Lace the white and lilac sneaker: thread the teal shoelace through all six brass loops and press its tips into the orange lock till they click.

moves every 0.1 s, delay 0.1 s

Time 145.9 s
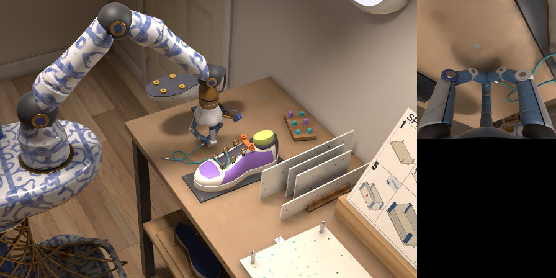C540 R506826633499600500431500427000t500494630i508504632m492504632e444711620

Rt500501500i498499499m502499499
R501501502t500499500i501500500m499500500
Ri501501500m499501500
Rt500498500i502502500m498501500
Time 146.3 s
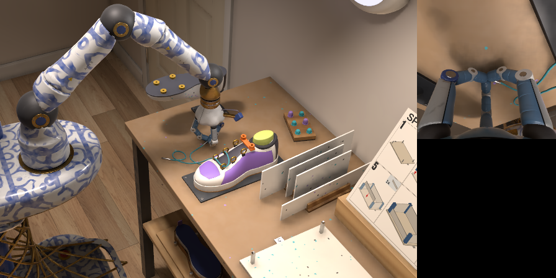C540 R507827635500600500431500427001t500493631i508504632m491504632e445713622

Rt500497500i502502500m498502500
Rt500493501i505503500m495503500
Rt500491501i506503500m494504500
hold
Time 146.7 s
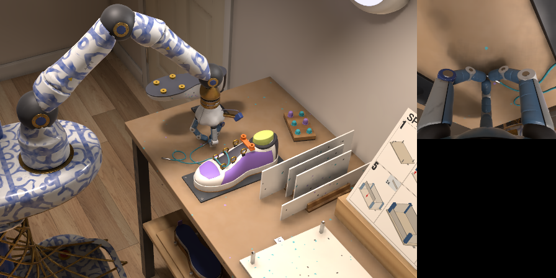C540 R507827635500600500431500427010t500488631i512507632m488506632e445713622

Rt500496501
Rt500498501
hold
hold
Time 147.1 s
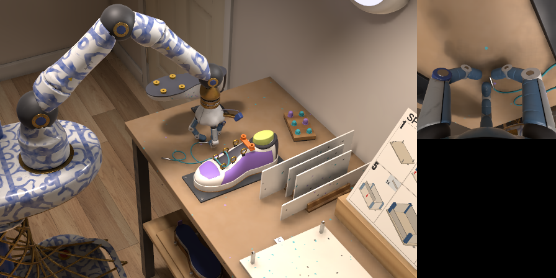C540 R507827635500600500431500427020t500483632i515509632m484509632e445713622

hold
hold
hold
hold
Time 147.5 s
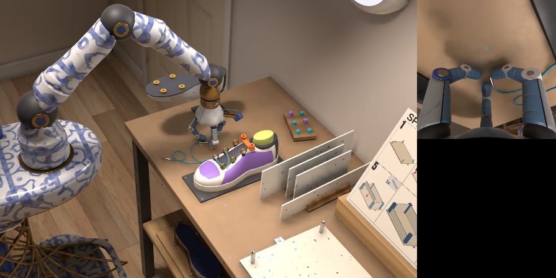C540 R507827635500600500431500427020t500482633i515509632m484509632e445713622

hold
hold
hold
hold
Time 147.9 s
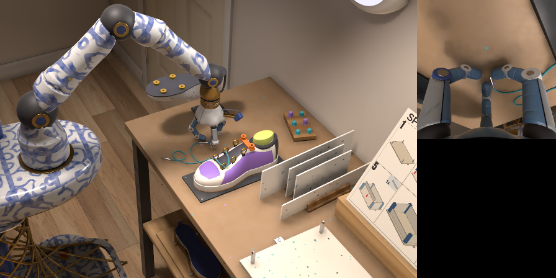C540 R507827635500600500431500427020t500482633i515509632m484509632e445713622

hold
hold
hold
hold
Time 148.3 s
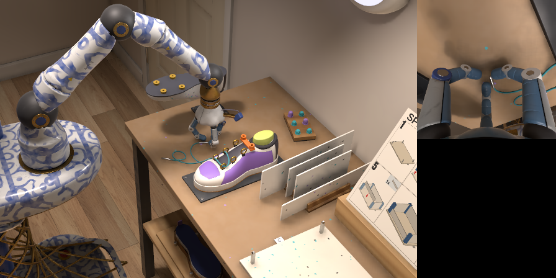C540 R507827635500600500431500427020t500482633i515509632m484509632e445713622

hold
hold
hold
hold
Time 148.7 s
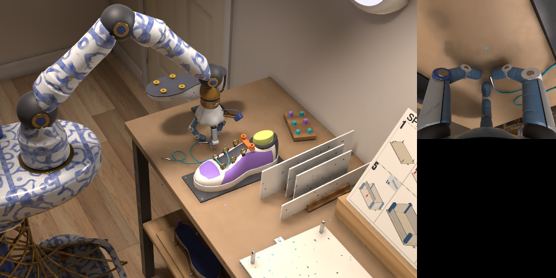C540 R507827635500600500431500427020t500482633i515509632m484509632e445713622

hold
hold
hold
hold
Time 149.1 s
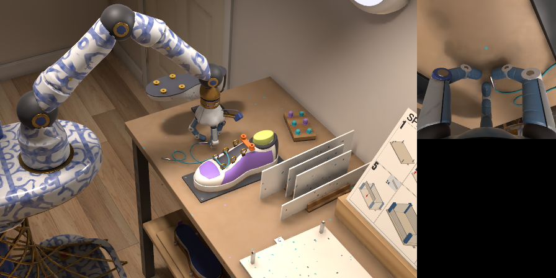C540 R507827635500600500431500427020t500482633i515509632m484509632e445713622

hold
hold
hold
hold
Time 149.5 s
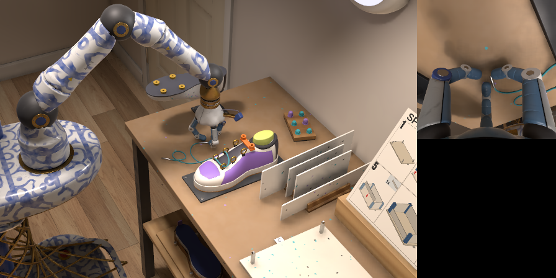C540 R507827635500600500431500427020t500482633i515509632m484509632e445713622

hold
hold
hold
hold
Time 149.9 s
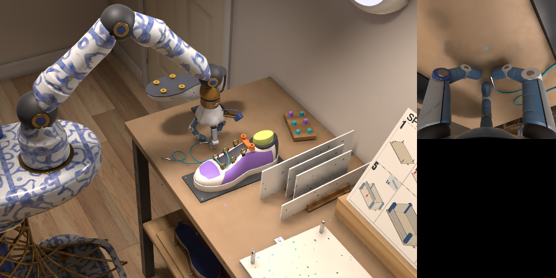C540 R507827635500600500431500427020t500482633i515509632m484509632e445713622

hold
hold
hold
hold
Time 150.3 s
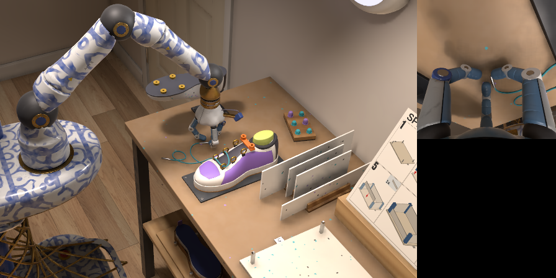C540 R507827635500600500431500427020t500482633i515509632m484509632e445713622

hold
hold
hold
hold
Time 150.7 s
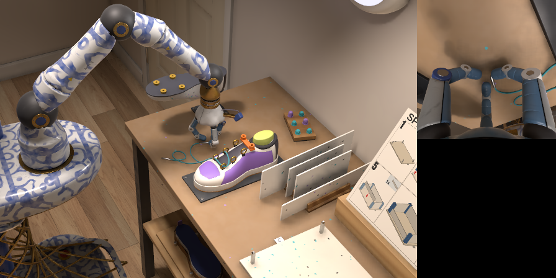C540 R507827635500600500431500427020t500482633i515509632m484509632e445713622

hold
hold
hold
hold
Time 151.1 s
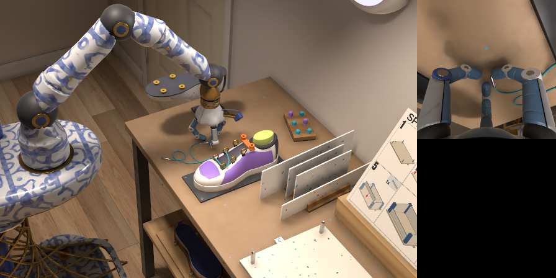C540 R507827635500600500431500427020t500482633i515509632m484509632e445713622

hold
hold
hold
hold
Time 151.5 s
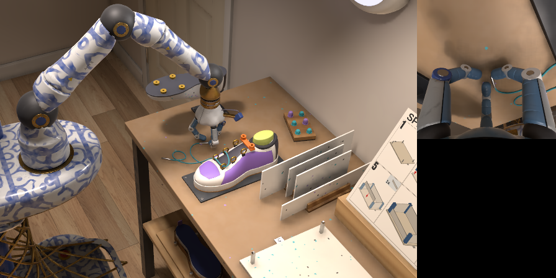C540 R507827635500600500431500427020t500482633i515509632m484509632e445713622

hold
hold
hold
hold
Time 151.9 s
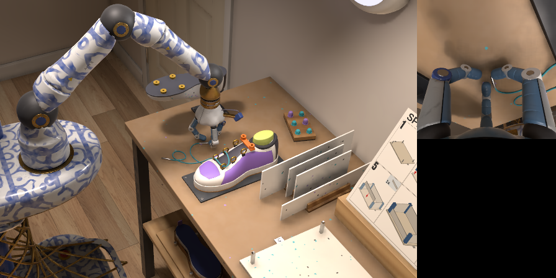C540 R507827635500600500431500427020t500482633i515509632m484509632e445713622

hold
hold
hold
hold
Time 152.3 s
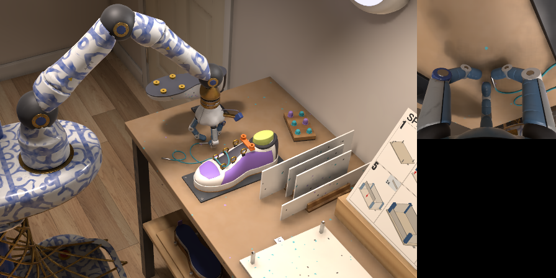C540 R507827635500600500431500427020t500482633i515509632m484509632e445713622

hold
hold
hold
hold
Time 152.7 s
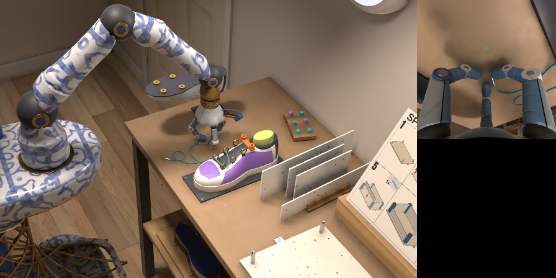C540 R507827635500600500431500427020t500482633i515509632m484509632e445713622

hold
hold
hold
hold
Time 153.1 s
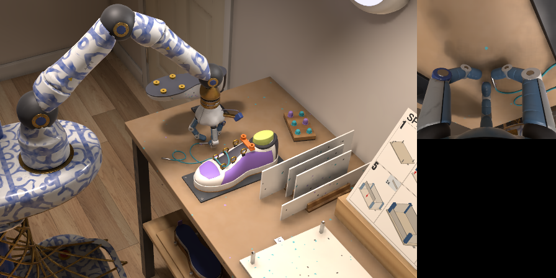C540 R507827635500600500431500427020t500482633i515509632m484509632e445713622

hold
hold
hold
hold
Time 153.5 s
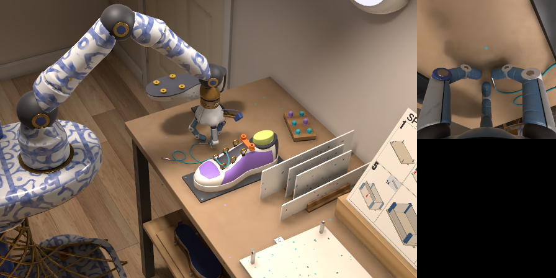C540 R507827635500600500431500427020t500482633i515509632m484509632e445713622

hold
hold
hold
hold
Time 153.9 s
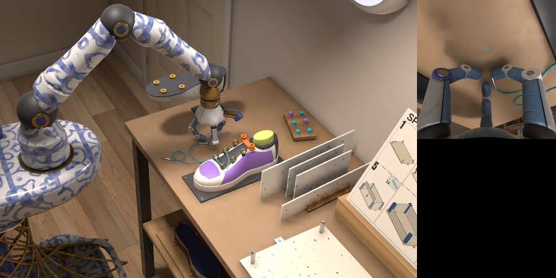C540 R507827635500600500431500427020t500482633i515509632m484509632e445713622

hold
hold
R496489497500491500500
R492479494500481500500
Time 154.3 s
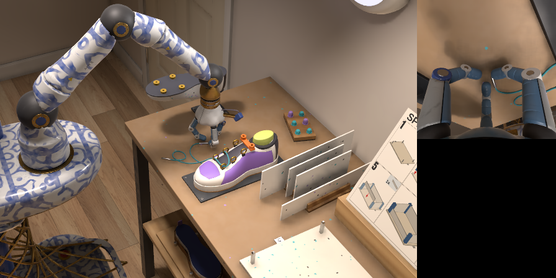C540 R507827635500600500432500426020t500482633i515509632m484509632e445713622

R489475492500472500500
R487479491500465500500
R485486489499460500500
R484492488499458500500
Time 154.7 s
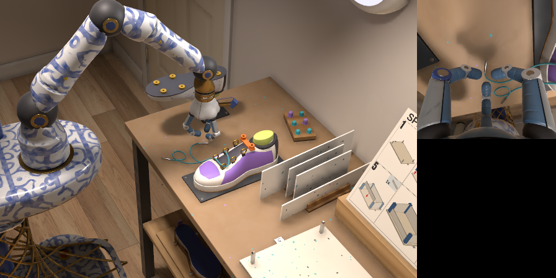C540 R503818632501600500470501405020t500482633i515509632m484509632e440707617

R484497488500457501500e492492480
R484500487500456501500e494493480
R484501487500456500500e493493482
R484501488500456500500e493494484
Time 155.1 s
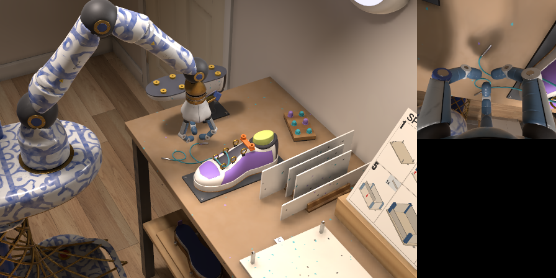C540 R496817626500600500532500405020t500482633i515509632m484509632e436702609

R485500487499456501500e492495484
R485500485499457501500
R486501485500457500500
R485501485500456500500
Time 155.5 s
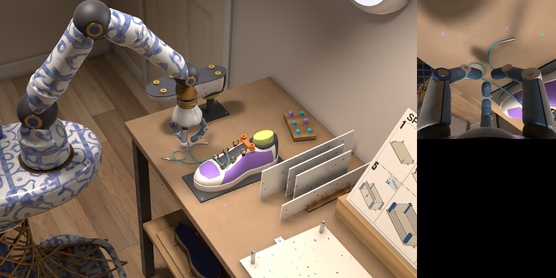C540 R490817620500600500582500443020t500482633i515509632m484509632e432700602

R484501488500456501500
R482501491500456501500
R482501492499458501500
R483500492499460500500
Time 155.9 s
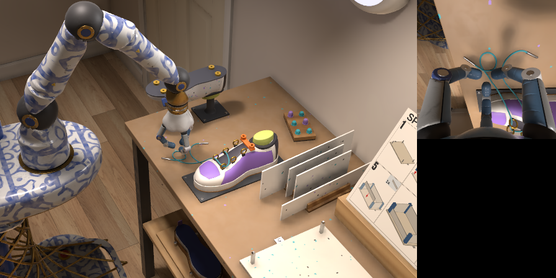C540 R483818615500600500600500503020t500482633i515509632m484509632e428698596

R486500494500465500500
R488501496500473501500
R493500498500485501500
R497500500
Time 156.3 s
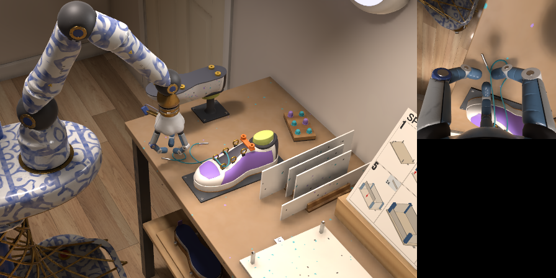C540 R477818613500600500588500547020t500482633i515509632m484509632e425696593

R500500500500499500500
hold
hold
hold
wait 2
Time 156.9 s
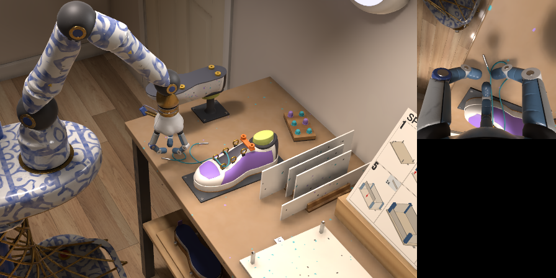C540 R477818613500600500587500549020t500482633i515509632m484509632e424696593

hold
R500508500e507503496
R500515499e513507495
R501520499
R501519499
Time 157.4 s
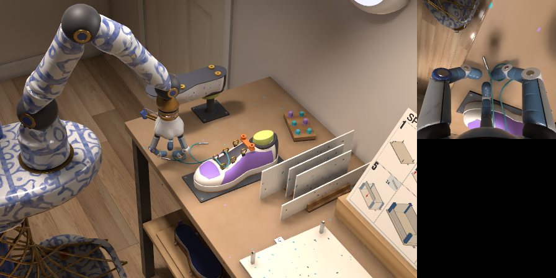C540 R477822613500600500587500549020t500482633i515509632m484509632e427697592

R500516499
R500513500
R500509500
R500506500
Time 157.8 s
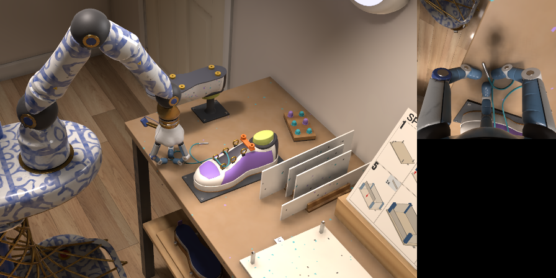C540 R477828613500600500587500549020t500482632i515509632m484509632e432700592

R500504500
R500504500i500501501m500500501
hold
Rt500499502
Ri500501502
R500502500500502500500m501500502
R499500500500504500500
R499501500i501501502
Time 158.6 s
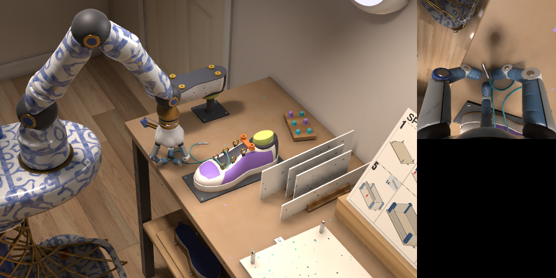C540 R477829613500600500588500548019t500482632i515508632m484509632e433700592

R499502500
R499503500i501501501
Rt500505500i496498500m505497500
hold
Ri496497500
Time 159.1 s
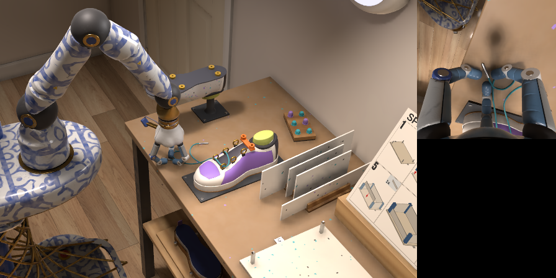C540 R477828613500600500589499546018t500483633i515509633m486508633e432700592

Rt500504500i496498500m504497500
Rt500503501i496498501m504498501
Rt500504501i496498501m504498501
Rt500499501i501500501m504498501
